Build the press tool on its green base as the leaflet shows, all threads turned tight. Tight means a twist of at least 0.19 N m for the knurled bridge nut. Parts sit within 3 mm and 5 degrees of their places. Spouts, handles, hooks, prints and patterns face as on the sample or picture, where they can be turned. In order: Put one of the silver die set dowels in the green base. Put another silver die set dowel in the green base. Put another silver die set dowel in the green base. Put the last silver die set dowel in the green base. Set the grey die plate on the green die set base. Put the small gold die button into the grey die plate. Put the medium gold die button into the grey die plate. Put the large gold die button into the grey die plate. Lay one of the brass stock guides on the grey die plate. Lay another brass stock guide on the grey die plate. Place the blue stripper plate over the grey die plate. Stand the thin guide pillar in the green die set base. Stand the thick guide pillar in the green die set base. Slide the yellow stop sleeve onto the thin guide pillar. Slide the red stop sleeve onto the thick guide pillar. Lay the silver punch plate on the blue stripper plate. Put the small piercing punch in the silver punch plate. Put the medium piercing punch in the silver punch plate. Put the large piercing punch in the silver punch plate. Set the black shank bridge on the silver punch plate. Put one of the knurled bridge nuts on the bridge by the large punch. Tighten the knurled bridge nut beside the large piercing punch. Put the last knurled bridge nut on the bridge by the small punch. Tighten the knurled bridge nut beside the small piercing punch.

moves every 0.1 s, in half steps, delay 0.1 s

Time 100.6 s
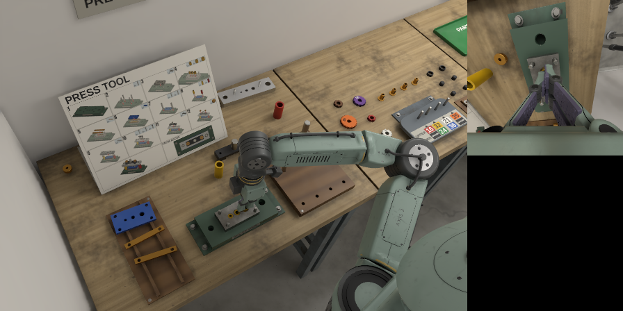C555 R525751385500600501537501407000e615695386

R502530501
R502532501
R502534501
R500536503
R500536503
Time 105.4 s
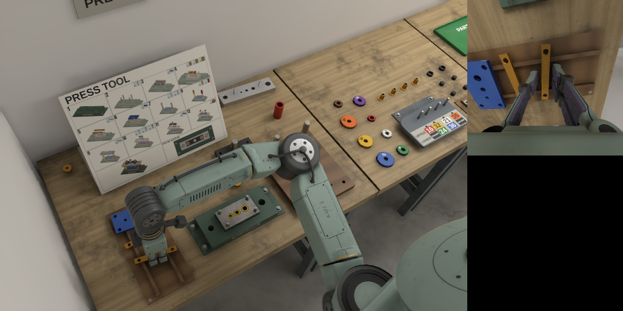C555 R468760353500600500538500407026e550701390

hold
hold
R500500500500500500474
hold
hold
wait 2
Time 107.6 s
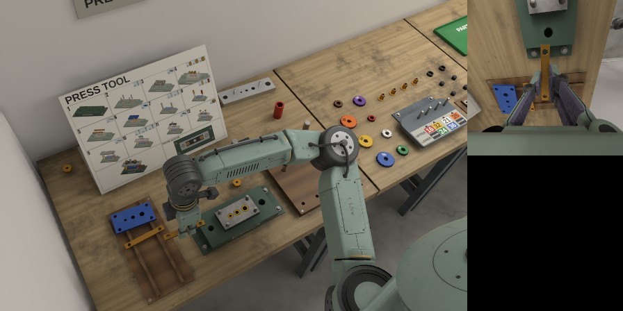C555 R489748367499600500544500410013e575697394

R589480561501488498500e595510498
R589484561501490498500e595516495
R581496555500492497500e582520493
R572508548500494497500e570522491
R547520531e548520494
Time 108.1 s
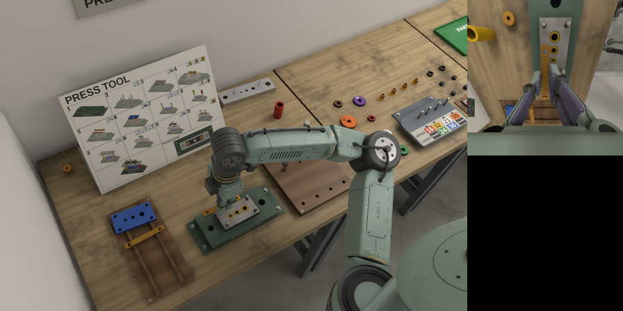C555 R512743382500600500553500415013e600701393

R521524516
R506518505
hold
hold
hold
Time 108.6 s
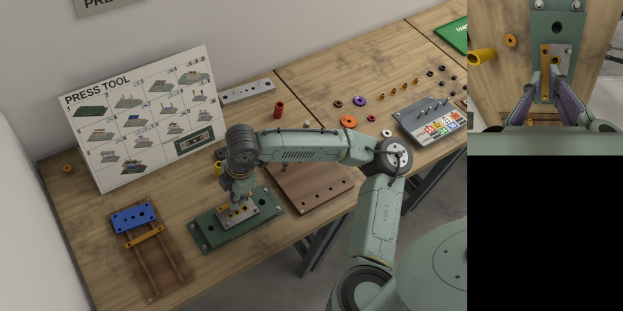C555 R518748387501600500554500416013e606704393

R498502499
R500504500
R500508500
R500510500
R500510500
R500510500
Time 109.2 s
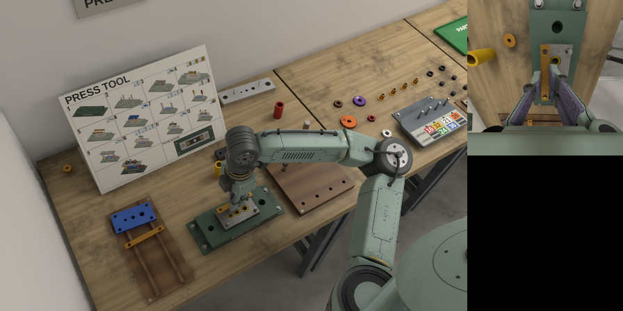C555 R518749387501600500554500416013e606705393

R500514500
R500518500
R500522500
R500522500
R500520500500500500500
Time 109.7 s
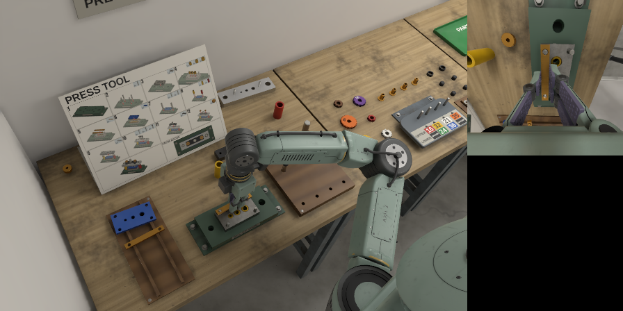C555 R518751387500600500554500416013e607707393

R500520500
R500518500
R500520500
R500524500
R500500500
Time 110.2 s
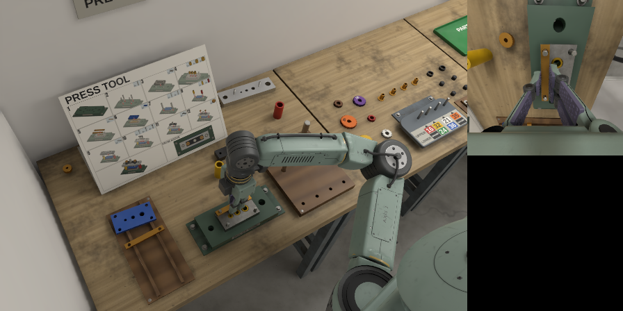C555 R518753387500600501553501415013e607708394

hold
hold
hold
hold
hold
R500498500500498500510
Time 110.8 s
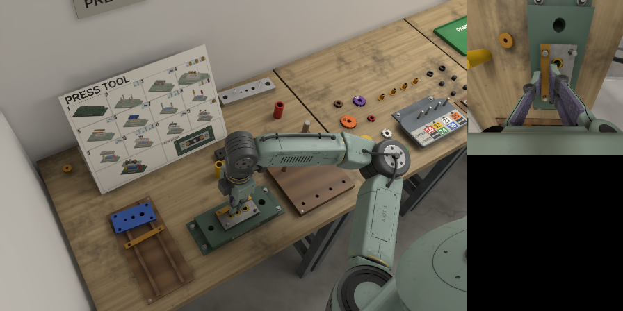C555 R518753387500600500553500415013e607708394

R501498498500498500507
hold
hold
hold
hold
R502488501
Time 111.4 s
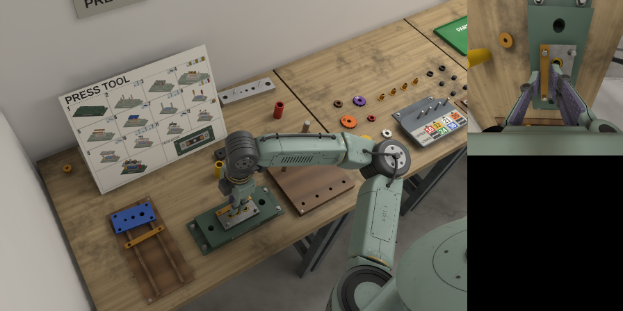C555 R518753386500600500554500416020e607708394

R503476502
R513480510
R520492513
R517498511
hold
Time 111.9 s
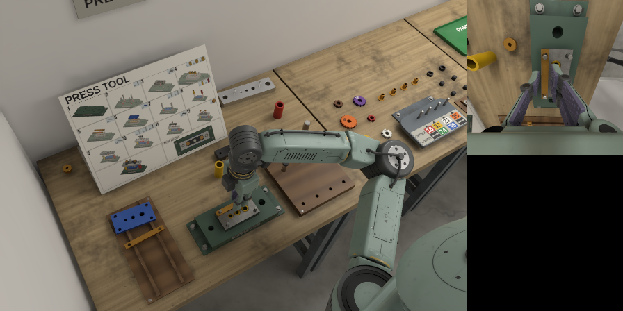C555 R520750388500600500554500416020e609707393

hold
hold
R500500500500500500480
hold
hold
hold
